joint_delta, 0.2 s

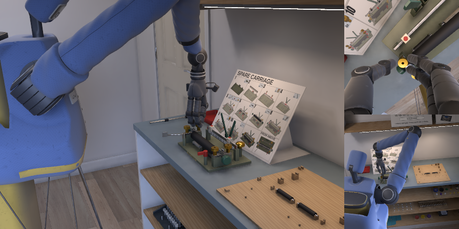R joints 128 18 -122 118 -57 23 -47, 637 -5 99, 0 1 -100, -59 -80 -1, 24, tips 0 -24 177, 15 22 178, -15 23 178. Torso joints 588. Base. Camera 323 -1454 597, 13 94 -30, 99 -15 -5

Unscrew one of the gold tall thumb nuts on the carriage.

R483507522496470495752500t500500500i500500500m500499500
